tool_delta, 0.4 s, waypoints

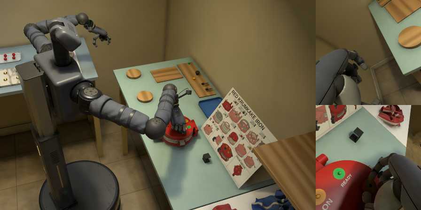R 157 1216 1190, 1 100 0, 40 0 -92, 13, tips 16 27 107, 18 65 108, 7 45 63, -10 43 56, -22 42 51. L -322 1112 1853, 0 100 0, -91 0 -42, 42, tips 15 -7 118, 15 -86 120, 7 -43 74, -10 -40 66, -21 -39 59. Base. Camera 1295, 2 66 75, 100 -4 0

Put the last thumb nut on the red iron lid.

R500501501501499500506t500496500i500503500m500500500r500500500l501499501 L501500500500500500501t500500500m500500500r500500500l500500500 B500500500
